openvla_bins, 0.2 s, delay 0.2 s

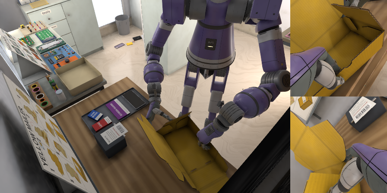R 84 147 967, 60 64 -48, -75 67 -4, 89, tips 17 -5 125, 21 99 125, 4 99 125, -12 99 122. L 282 214 931, 24 64 73, 94 -35 0, 0, tips 15 -38 124, 21 -51 125, 5 -50 125, -13 -46 121. Base. Camera 883, -8 -70 -71

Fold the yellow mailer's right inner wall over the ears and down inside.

138 130 129 119 120 138 239 127 128 127 128 128 128 128 128 128 128 128 128 128 128 128 128 128 128 0 128 128 128 128 128 128 128 128 128 128 128 128 128 128 128
